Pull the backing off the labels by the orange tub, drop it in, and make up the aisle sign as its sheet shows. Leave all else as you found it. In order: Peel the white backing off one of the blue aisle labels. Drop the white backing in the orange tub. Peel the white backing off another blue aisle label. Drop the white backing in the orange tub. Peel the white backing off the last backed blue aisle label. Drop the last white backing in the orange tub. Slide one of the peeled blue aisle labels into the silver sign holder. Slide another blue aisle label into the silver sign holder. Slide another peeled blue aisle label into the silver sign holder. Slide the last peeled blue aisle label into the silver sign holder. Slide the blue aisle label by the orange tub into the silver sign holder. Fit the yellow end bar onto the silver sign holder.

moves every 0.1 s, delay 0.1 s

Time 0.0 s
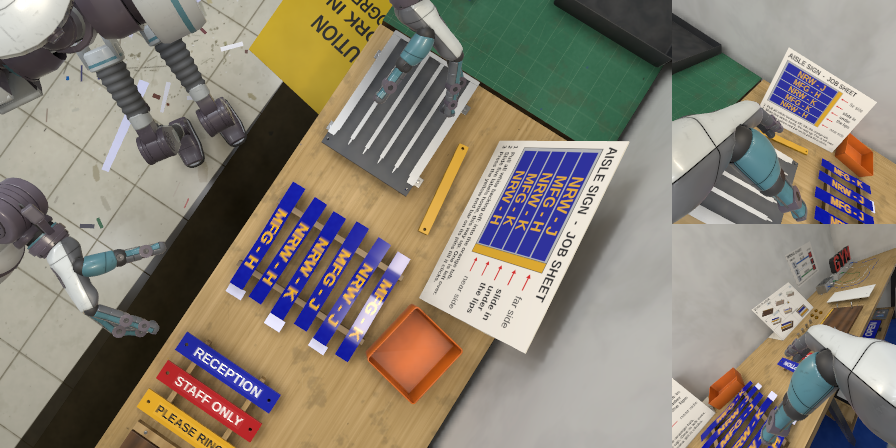C585 R415700237585553496492505400119t521486652i530630654m506630655e280730232 L535697324475560424406465503119t521513652i530370654m506370654e512733450

hold
R500499500 L500499500
R500495500e506505501 L500495500e501498498
R500490500e511508502 L500490500e501496496
R500486501e512505503 L500486500e501491496
R500482500e510499504 L500482501e501487497
R500477500e510494504 L499478501e501482497
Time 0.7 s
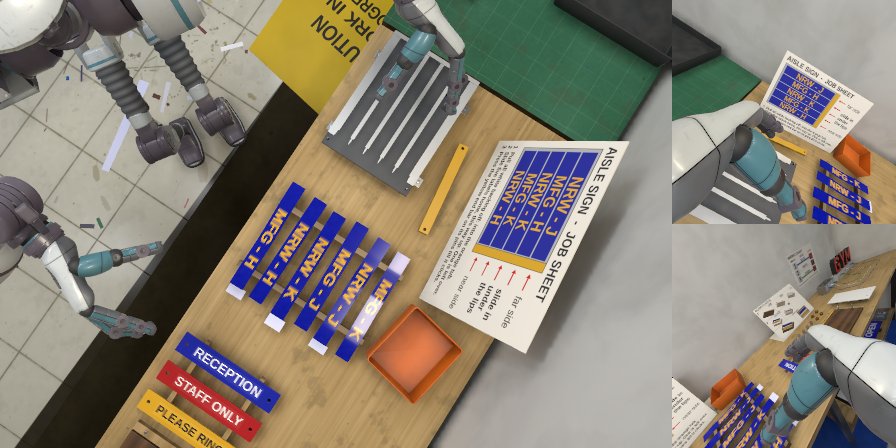C585 R415696237585553496492505400119t521486652i530630654m506630655e284732233 L535692324475560424406465503119t521513652i530370654m506370654e513729449

R500474500e511491504 L499474500e502479496
R500472501e513489503 L500471500e503476496
R500471500499500500500e512486502 L501470500e503476496
R500475500e508486503 L500474500e502478498
R500477500e506486503 L500478500499500499500e500480499
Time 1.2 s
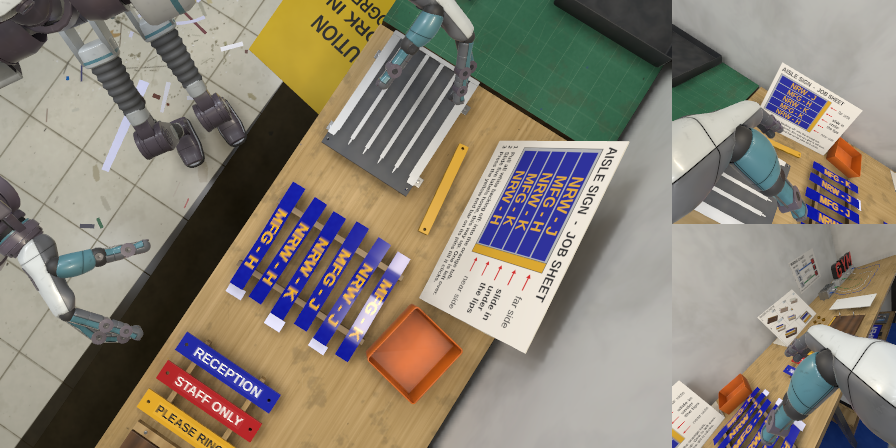C585 R415681237585553496492504400119t521486652i530630654m506630655e290725234 L535678324475560424406465503119t521513652i530370654m506370654e515717447

R500477500e506486503 L500478500e500481499
R500476500e506484503 L500477500e501479498
R500478500e504484504 L500477500e501479498
R500478500e504484504 L499478500e501479499
R500478500e504484504 L499478500e500479499
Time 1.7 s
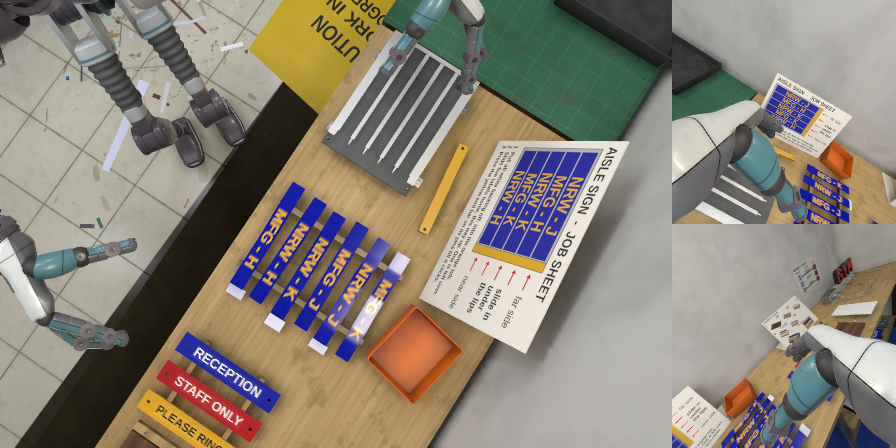C585 R415671237585553495492504400119t521486652i530630654m506630655e292719236 L535667324476559423406466503119t521513652i530370654m506370654e515709446

R500477501e504483504 L500476500e501478499
R500475501e504482504 L500475500e501477498
R500475500e504481505 L500475501e501477499
R500476500e502481506 L500477501e499478500
R500475500499501499500e502480506 L500475501e500477500
